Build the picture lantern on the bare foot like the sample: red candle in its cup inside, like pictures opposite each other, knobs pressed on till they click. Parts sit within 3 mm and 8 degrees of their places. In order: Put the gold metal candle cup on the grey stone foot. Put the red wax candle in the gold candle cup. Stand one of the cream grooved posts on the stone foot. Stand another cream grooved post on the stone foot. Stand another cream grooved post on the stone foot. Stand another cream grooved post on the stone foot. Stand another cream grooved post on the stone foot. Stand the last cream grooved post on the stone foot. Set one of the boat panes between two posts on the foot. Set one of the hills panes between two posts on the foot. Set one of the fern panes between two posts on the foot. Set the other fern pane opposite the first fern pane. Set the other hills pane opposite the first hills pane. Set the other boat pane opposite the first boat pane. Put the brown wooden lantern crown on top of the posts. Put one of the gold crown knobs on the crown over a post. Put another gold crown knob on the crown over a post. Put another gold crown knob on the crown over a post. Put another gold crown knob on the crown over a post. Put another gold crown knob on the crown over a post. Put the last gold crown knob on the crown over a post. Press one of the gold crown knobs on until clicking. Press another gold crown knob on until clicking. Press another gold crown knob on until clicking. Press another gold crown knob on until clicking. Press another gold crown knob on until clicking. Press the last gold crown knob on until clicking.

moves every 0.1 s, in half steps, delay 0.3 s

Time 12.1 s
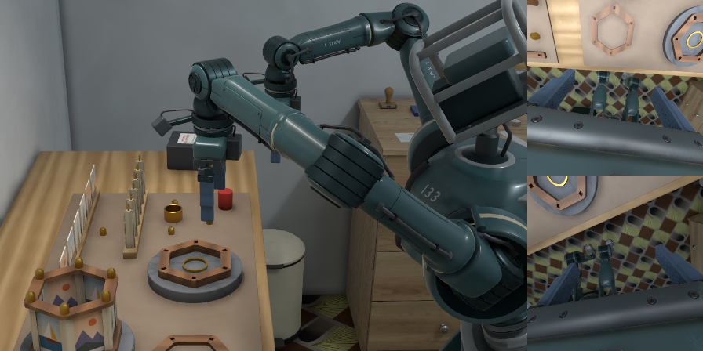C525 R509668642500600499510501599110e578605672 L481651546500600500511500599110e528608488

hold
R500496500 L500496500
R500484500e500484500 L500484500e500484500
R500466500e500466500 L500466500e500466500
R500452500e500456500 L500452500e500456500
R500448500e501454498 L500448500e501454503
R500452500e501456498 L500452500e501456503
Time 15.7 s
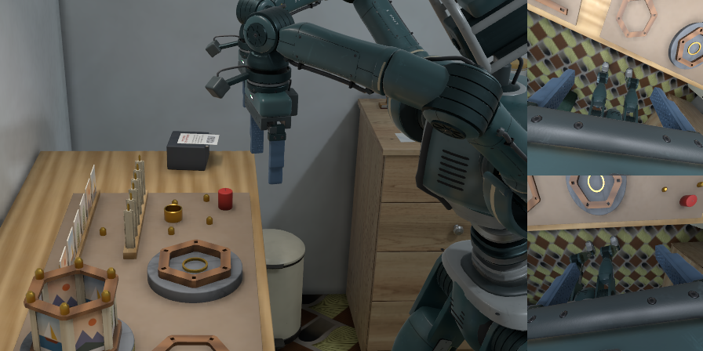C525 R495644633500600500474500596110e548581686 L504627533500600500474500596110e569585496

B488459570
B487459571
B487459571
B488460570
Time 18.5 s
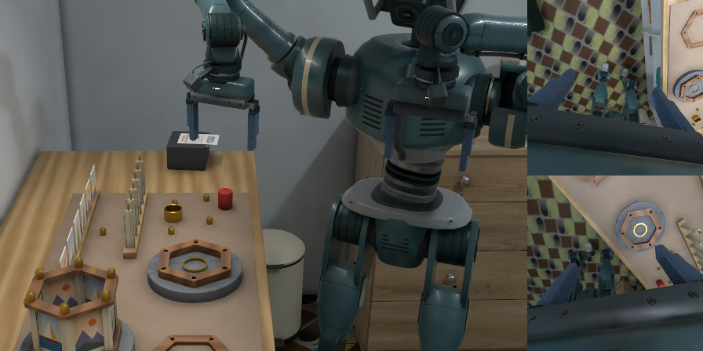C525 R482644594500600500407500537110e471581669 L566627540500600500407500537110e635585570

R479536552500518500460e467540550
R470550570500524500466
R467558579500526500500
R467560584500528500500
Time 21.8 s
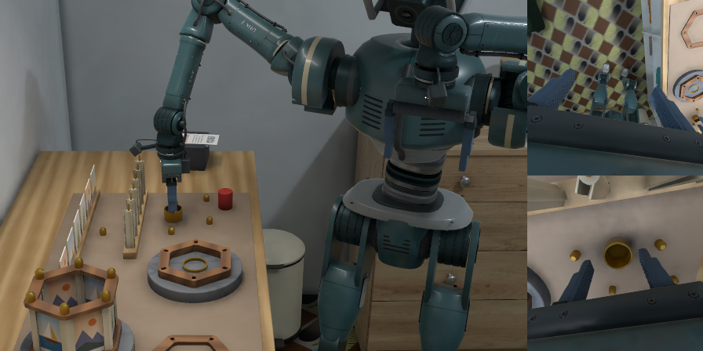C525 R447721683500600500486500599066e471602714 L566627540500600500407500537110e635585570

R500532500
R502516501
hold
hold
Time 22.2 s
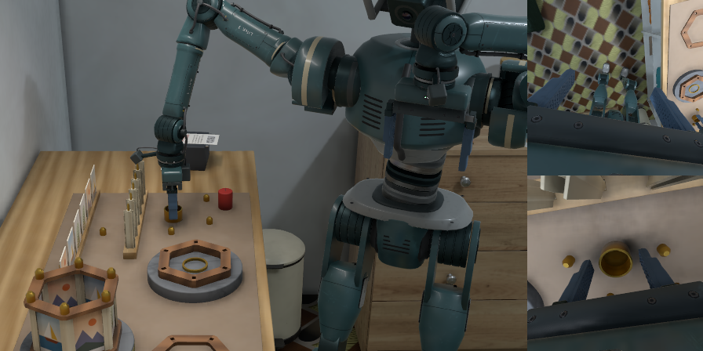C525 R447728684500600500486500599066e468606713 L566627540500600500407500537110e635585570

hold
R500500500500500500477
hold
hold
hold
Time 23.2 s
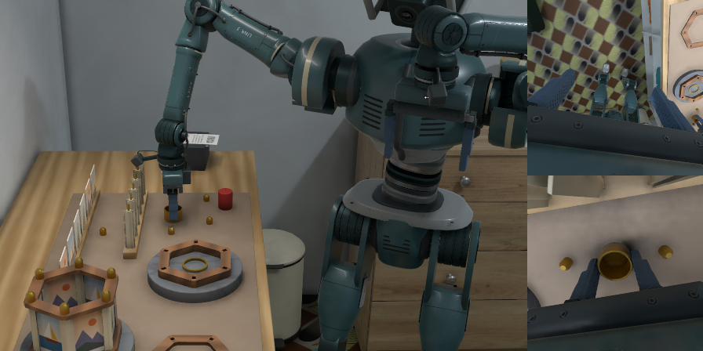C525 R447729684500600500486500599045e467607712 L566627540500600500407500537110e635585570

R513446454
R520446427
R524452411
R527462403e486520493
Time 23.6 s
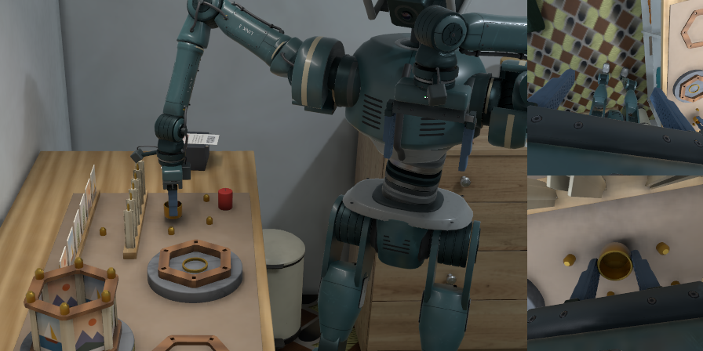C525 R447725683500600500486500599045e469604713 L566627540500600500407500537110e635585570

R528470400
R529474398
R529480398
R530484396500500500500
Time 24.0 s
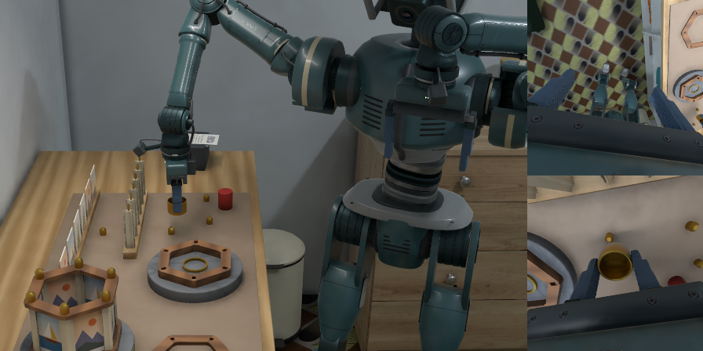C525 R452715665500600500486500599045e468603712 L566627540500600500407500537110e635585570

R528488393
R528494393
R528504395
R523518413
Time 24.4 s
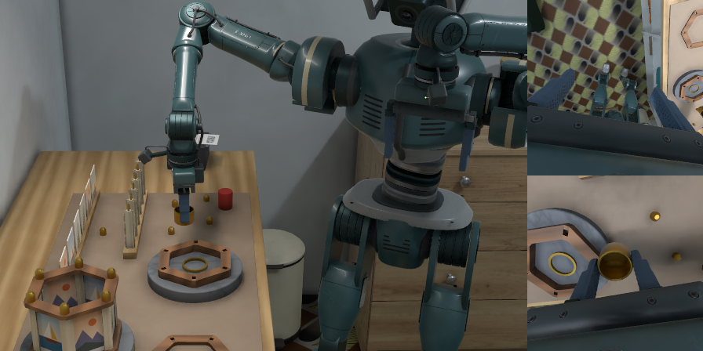C525 R459710643501600500486500599045e461616707 L566627540500600500407500537110e635585570

R518536440
R510544466
R505544487
R501532498
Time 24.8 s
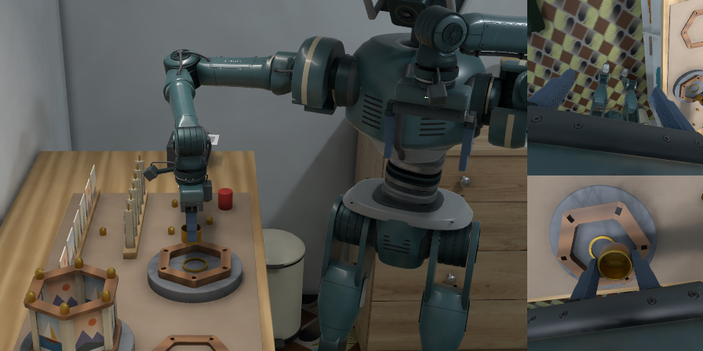C525 R465711621501600500486500599045e454642694 L566627540500600500407500537110e635585570

hold
hold
hold
hold
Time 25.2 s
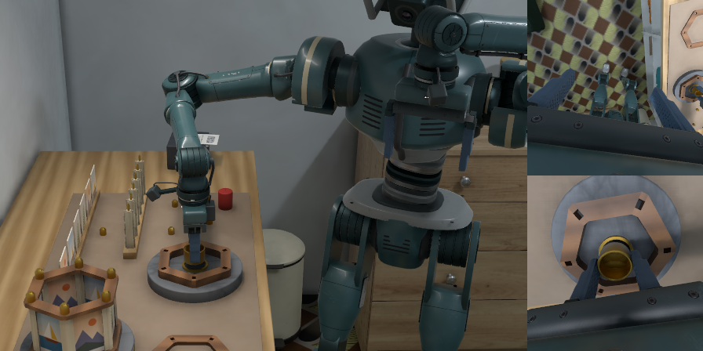C525 R466720617501600500486500599045e454650690 L566627540500600500407500537110e635585570

hold
R502500501
R501500503
R501504503
R501508503
R500510500
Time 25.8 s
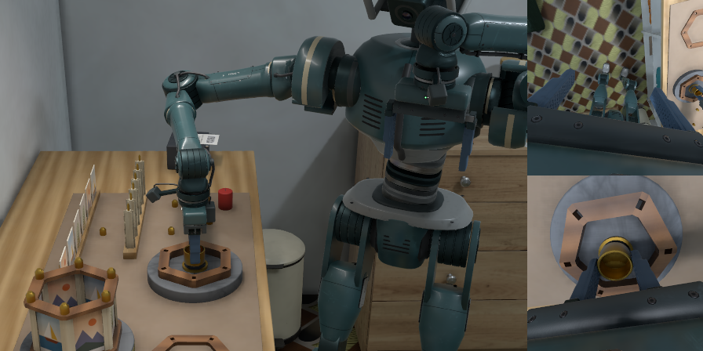C525 R466720617501600500485500599045e454650690 L566627540500600500407500537110e635585570

R500510500
R500510500
R500510500
R500506500
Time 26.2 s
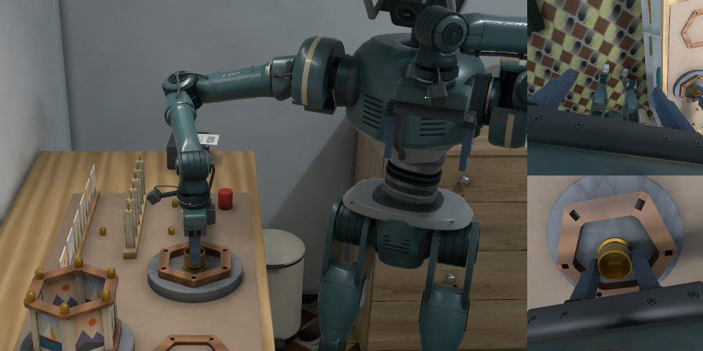C525 R466722617501600500485500599045e454650690 L566627540500600500407500537110e635585570

R500502500
hold
hold
R500500500500500500513
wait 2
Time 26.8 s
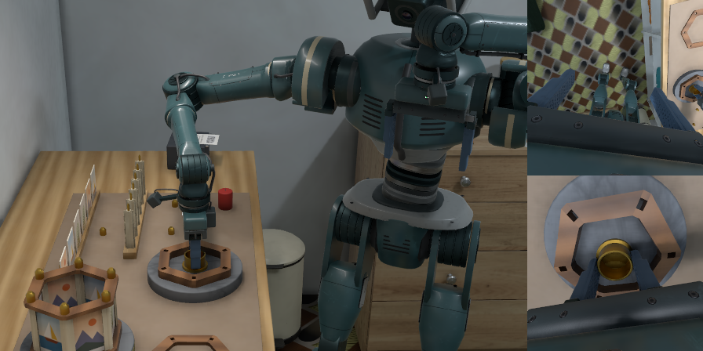C525 R466723617501600500485500599045e455651690 L566627540500600500407500537110e635585570

hold
R500492500
R500476500
R498462510
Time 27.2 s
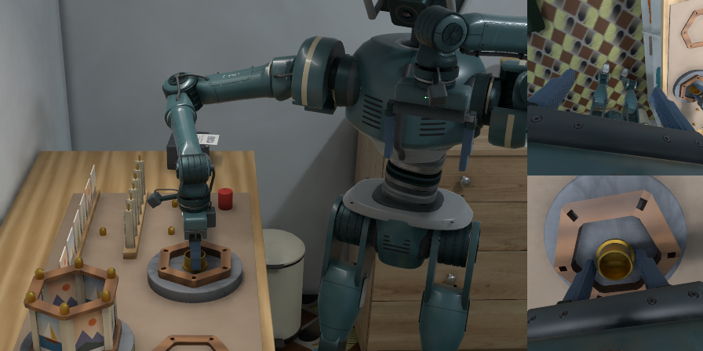C525 R466723617501600500485500599058e455651690 L566627540500600500407500537110e635585570

R497452531500502500500
R493454559500504500500
R494466587500506500500
R498478606500506500500e530358562
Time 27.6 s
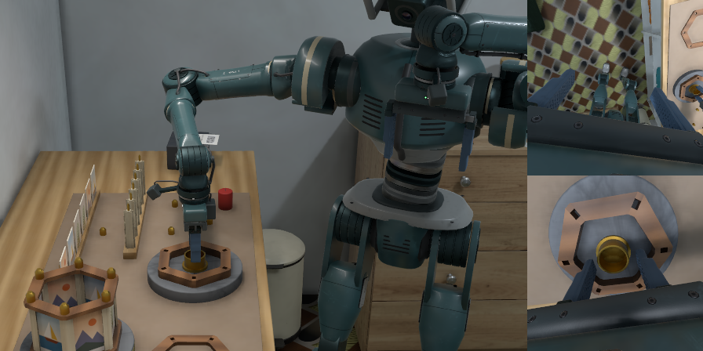C525 R466718619500600500486500599058e454648691 L566627540500600500407500537110e635585570

R501484613501506498500e545360557
R506490613501508498500
R510494612500508500500
R514498612500506500500
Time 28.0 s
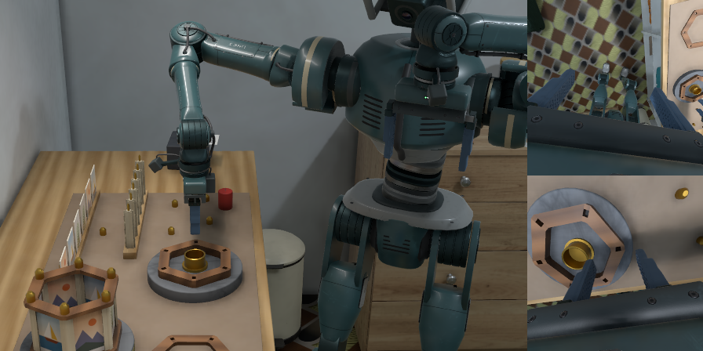C525 R465711638500600500490500599058e457624703 L566627540500600500407500537110e635585570

R517500611500506500500
R521502610502506501500
R528504608503506499500
R533508608501506498500
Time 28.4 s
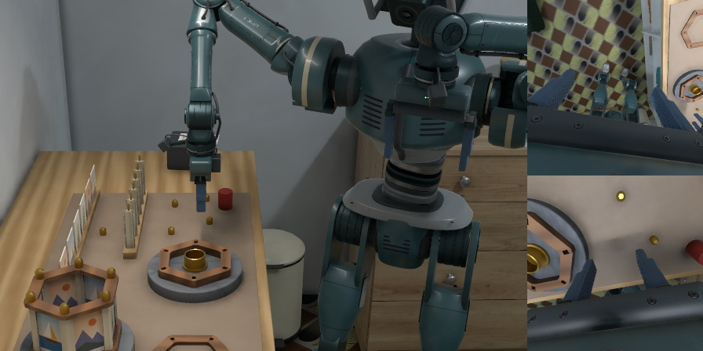C525 R467709662500600499495501600058e470600711 L566627540500600500407500537110e635585570

R534512606500506500500e544470514
R534516598502506501500e534484517
R531518584503506499500e523498519
R523522560
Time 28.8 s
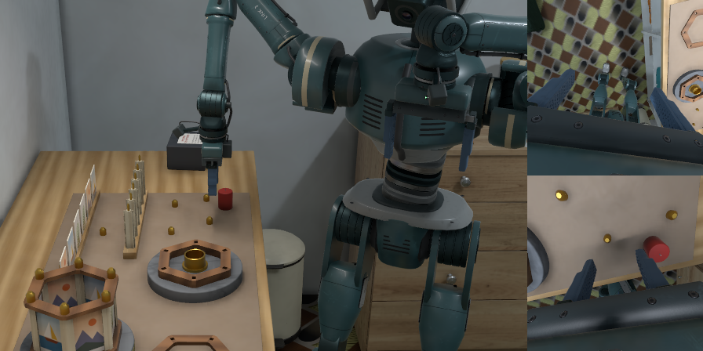C525 R473710685500600499500501600058e482588715 L566627540500600500407500537110e635585570

R511526528
R503524510
R499512502
hold
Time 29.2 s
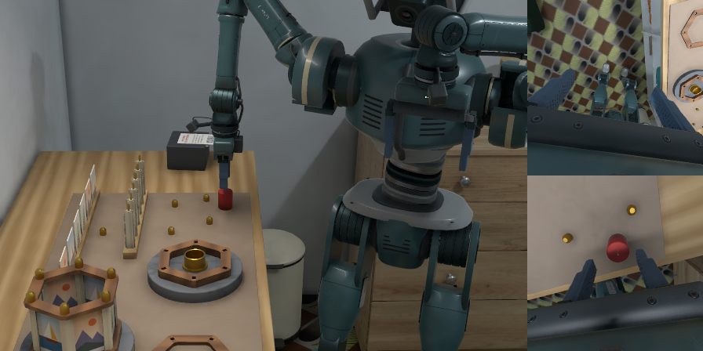C525 R479714701500600500503500600058e487586719 L566627540500600500407500537110e635585570

hold
hold
R500506500
R500514500
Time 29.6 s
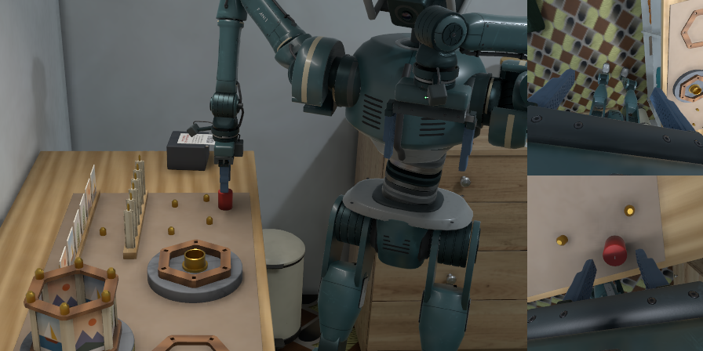C525 R479717701501600500503500600058e487590722 L566627540500600500407500537110e635585570

R498524499
R498532499
R500528500500502500500
R500518500
R500508500
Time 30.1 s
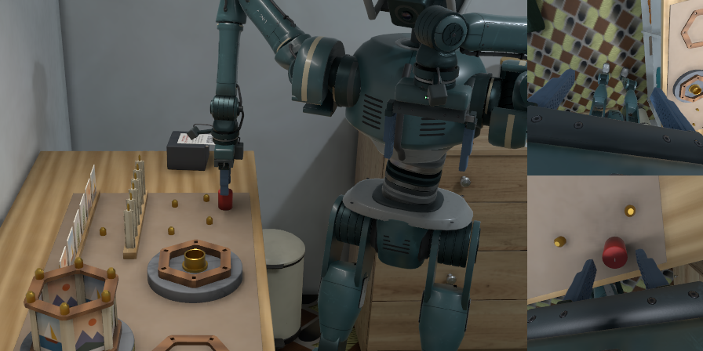C525 R479719701501600500503500600058e486593724 L566627540500600500407500537110e635585570

hold
hold
R500500500500500500477
hold
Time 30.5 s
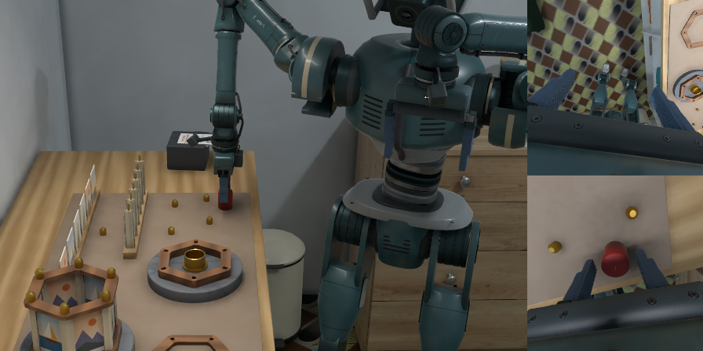C525 R479724701501600500503500600058e484598726 L566627540500600500407500537110e635585570

hold
hold
R500498500
R501486498500500500497
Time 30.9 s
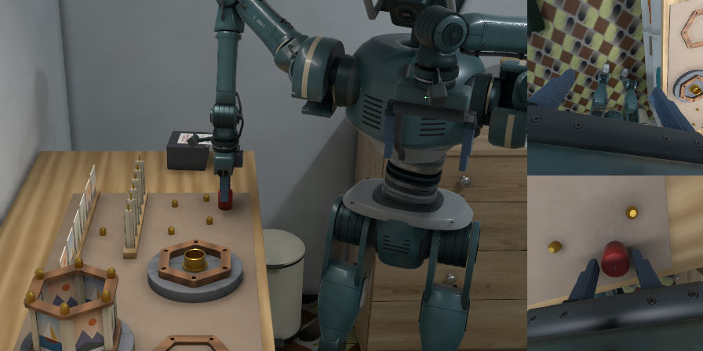C525 R479724701501600500503500600044e484598726 L566627540500600500407500537110e635585570

R498470493
R488458470
R478452443
R471454421e493478474
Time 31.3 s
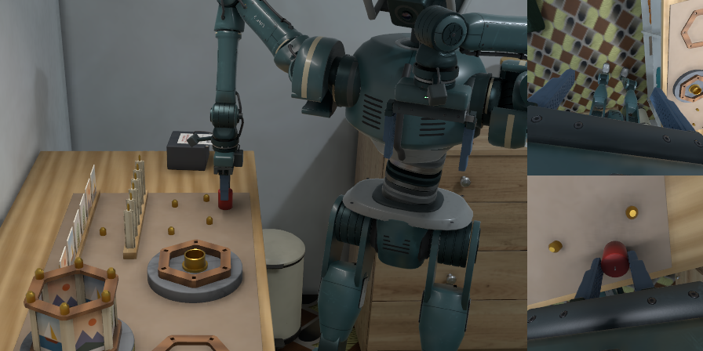C525 R479723701501600500503500600036e485597726 L566627540500600500407500537110e635585570

R467460409
R467466403
R471470400
R474474397
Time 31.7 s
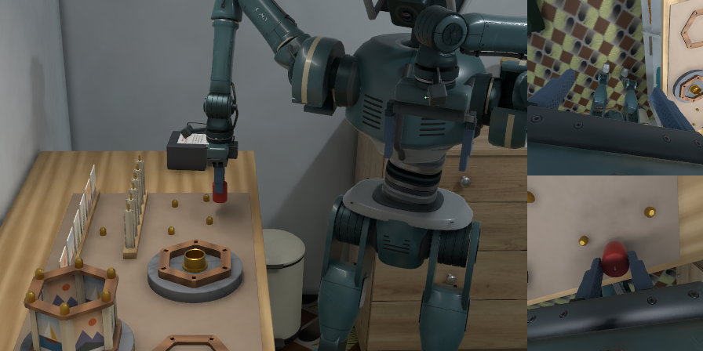C525 R475713690501600501504499600036e484590720 L566627540500600500407500537110e635585570

R475478395
R479480394
R483482394
R488484393
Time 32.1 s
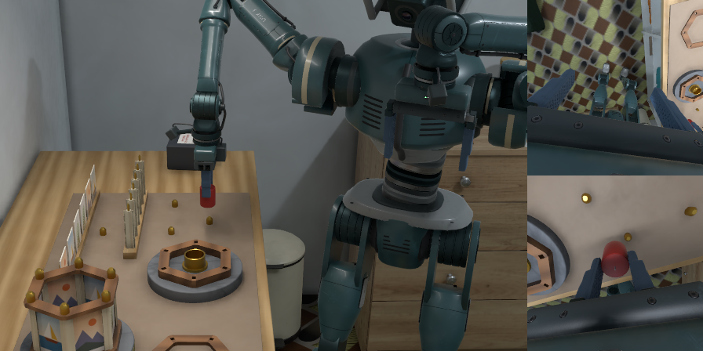C525 R469707669501600501504499600036e477594716 L566627540500600500407500537110e635585570

R490486392
R495492392
R501500394
R504512401
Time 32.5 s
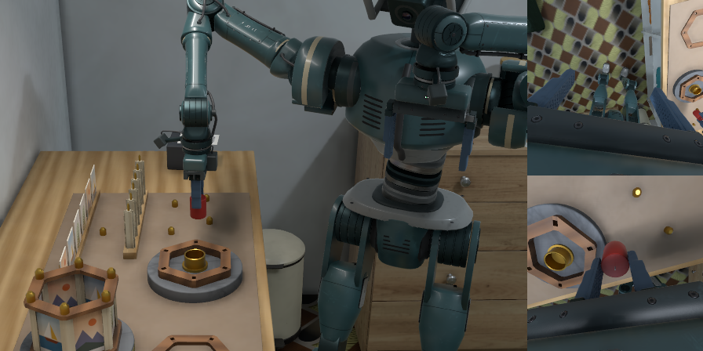C525 R465703646501600501504499600036e465609710 L566627540500600500407500537110e635585570

R507522417
R506528449e493570455
R503530480497498501500e499524485
R501520496e501506498
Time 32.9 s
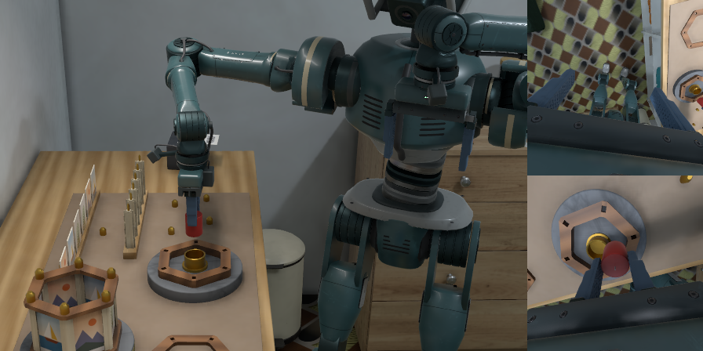C525 R465703624501600501504499600036e455636697 L566627540500600500407500537110e635585570

Re501502498
hold
hold
hold
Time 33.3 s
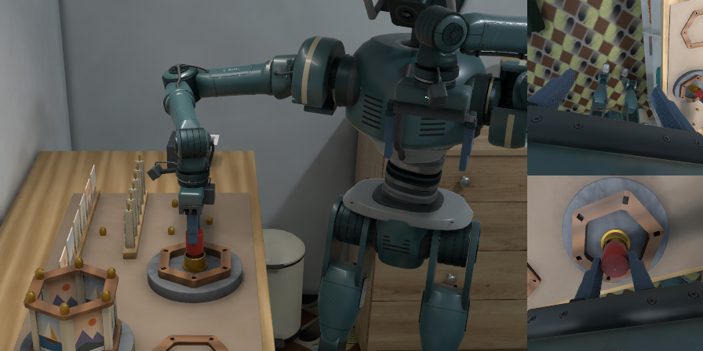C525 R466709617501600500503500600036e454647691 L566627540500600500407500537110e635585570

R499502502
R500506500502500501500
R502510501
R502510501
